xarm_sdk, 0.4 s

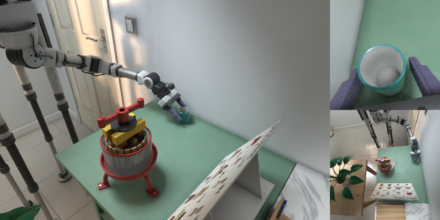R 785 312 44, 79 -7 -61, -9 -100 0, 71. Base. Camera 1121 -492 646, -40 73 -55, 89 46 -2
arm.set_servo_cartesian([784.8, 311.7, 43.9, -179.9, -52.1, -5.1])
arm.set_gripper_position(548)
base.move(0.0, 0.0, 0.0)

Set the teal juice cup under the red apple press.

arm.set_servo_cartesian([784.7, 311.4, 44.0, -179.9, -52.2, -5.1])
arm.set_gripper_position(502)
